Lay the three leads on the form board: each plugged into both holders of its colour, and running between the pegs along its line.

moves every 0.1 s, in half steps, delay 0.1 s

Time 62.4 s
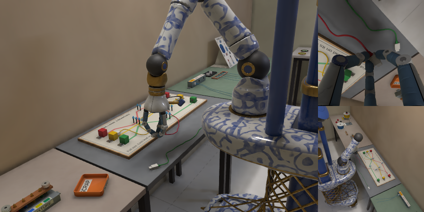C522 R493612470491599491465488407012t500488645i515510646m489503644e545492513

R540412526485470514500
R539414525486470512500
R537414524485470514500e621504565
R539410525482470515500
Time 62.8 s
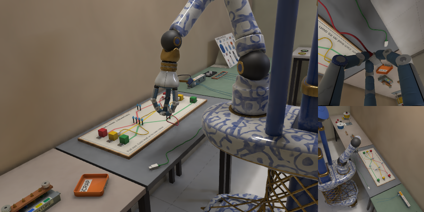C522 R501593475483596479487476404012t500488645i515510646m489503644e571488523

R539404525482468515500
R540398526483468517500
R542396527483468517500
R541398529483466517500
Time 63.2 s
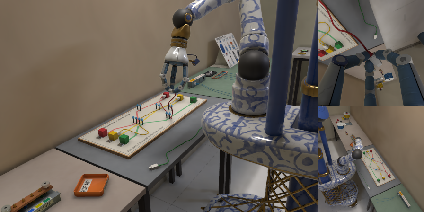C522 R510572480478590464511465407012t500488645i515510646m489503644e593502543

R541398529483466517500
R539398528481466516500e542580551
R539398528481466516500
R534412521484470516500
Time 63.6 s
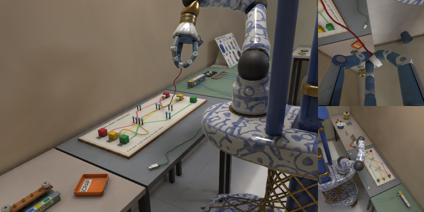C522 R518551486477582448537458417012t500488645i515510646m489503644e603518554

R528432515490478515500
R516466499495488514500
R499502480500498514500
R488538462505506511500
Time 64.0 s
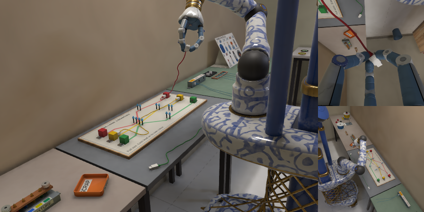C522 R521543486473577443549460423012t500488645i515510646m489503644e605524557

R480566449509510509500
R477584442508506499500
R474594443505498486500
R471592448501494478500e413452488
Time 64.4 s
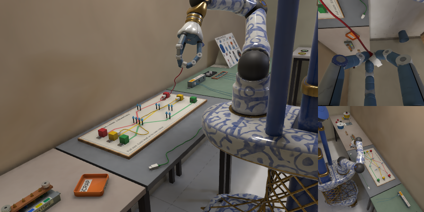C522 R517560474473581447547463420012t500488645i515510646m489503644e599518555

R468588455502492477500e401454484
R477562470501494484500
R489530485
R500506497501502498500
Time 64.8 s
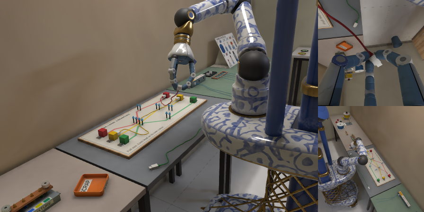C522 R512573468485583447546458421012t500488645i515510646m489503644e584511553

hold
hold
hold
hold
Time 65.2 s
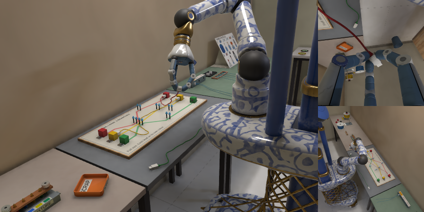C522 R512573468485584448545458421012t500488645i515510646m489503644e584511552

hold
R481504496502506504500
R462510491506512509500
R444508490511518515500
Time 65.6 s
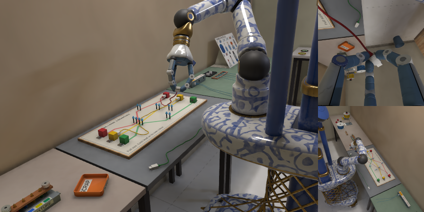C522 R508574467480584450543461418012t500488645i515510646m489503644e583508550

R435502491512524521500
R426500494513528524500
R422500496512530525500
R417500500512530528500
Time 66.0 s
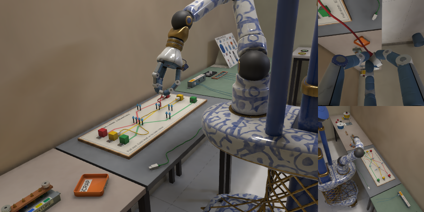C522 R493574466460584463531474409012t500488645i515510646m489503644e580494534

R413500502513530526500
R405500507511530522500
R398500509509530516500
R401496516505526511500
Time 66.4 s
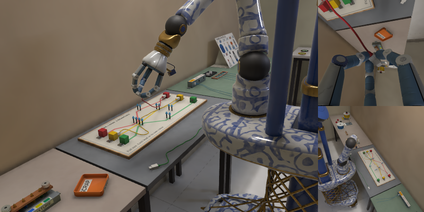C522 R474575467443579479515485402012t500488645i515510646m489503644e573482508

R409492519503520507500
R413496520502518504500e433508480
R410508517503520502500e422516489
R408524516508522503500
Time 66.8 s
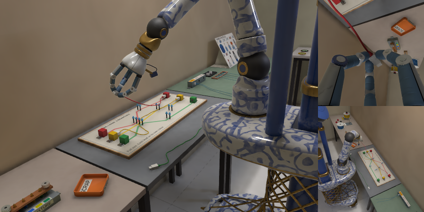C522 R455575471439578488502486401012t500488645i515510646m489503644e558483502

R409538515509522504500
R408540516509522504500
R406526529508522503500
R402510542506522502500
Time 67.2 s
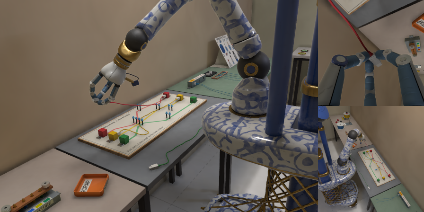C522 R436583475437578502487492401012t500488645i515510646m489503644e540491498

R400500552503524502500
R399500556502524501500
R401500560502524501500
R404502560502522501500
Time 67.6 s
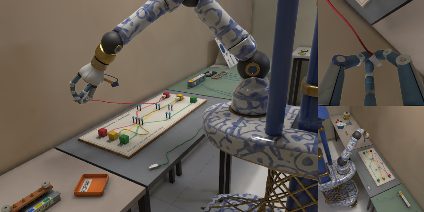C522 R415583486439578513471493405012t500488645i515510646m489503644e525502501

R408508558502522501500
R420512551502518501500
R439512538503514500500
R462508522502510501500
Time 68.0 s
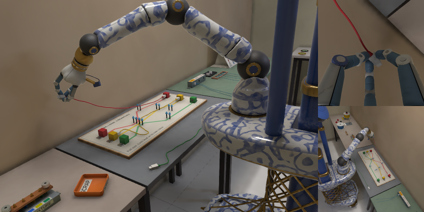C522 R399585496442578521459494409012t500488645i515510646m489503644e513516501

R483504510
hold
R499500502502500501500t500506497i488492494m508499497
R500500500t500504498i490493496m506501498
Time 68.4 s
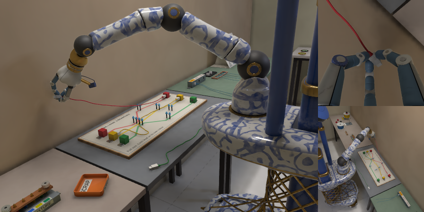C522 R397586498441578523457494410012t500488645i515510646m489503644e511518500

hold
Ri490493495
Rm506500498
hold
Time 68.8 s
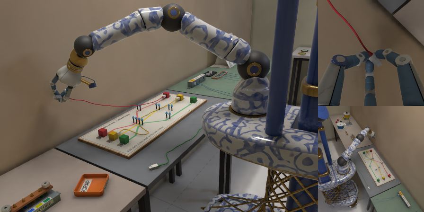C522 R397586498441578523457494410013t500488645i516509647m488503644e511518500

hold
R491516496504502498500
R479538492508502499500
R468564487512504496500t500505498i489493494m507499497
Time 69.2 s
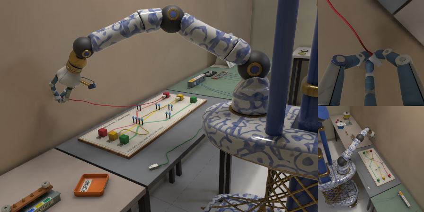C522 R395589497442578526456497410013t500488645i516509647m488503644e509522498

R463578486515506496500
R469580485514506498500t500506497i487493493m508498496
R479574488509504501500t500507496i486492492m510498495
R489568492505502503500t500508496
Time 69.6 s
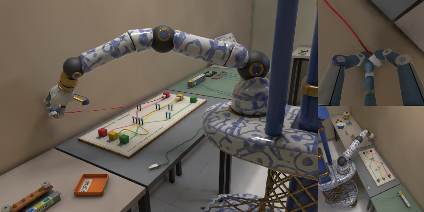C522 R389605495445576534453506412012t500488645i515509646m488503644e501538489

R493568493t500504498i490494495m506500498
R496560492503500502500e493536493
R502544494504498501500e493524495
R513522492505496496500e498502499
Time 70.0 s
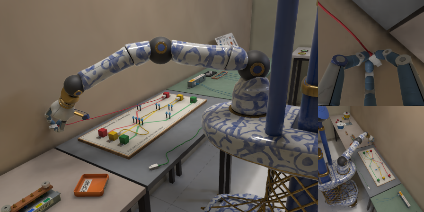C522 R388618493444575536453508412013t500488645i515510646m488503644e499546487

R527500482506494492500
R547482467502488490500
R567470454497480490500
R580464449493476495500t500506497i488492494m509499496
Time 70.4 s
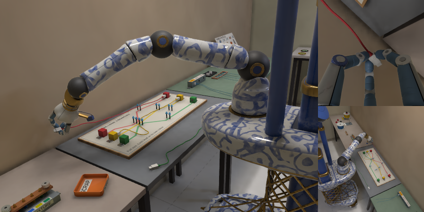C522 R397615487445577533462512408013t500488645i515510646m488503644e502533488

R590462448492474501500t500507497i487491493m510498496
R596462450490472503500t500508496i486491492m511498495
R600462455490470500500m510498495e568402518
R604468460491470499500
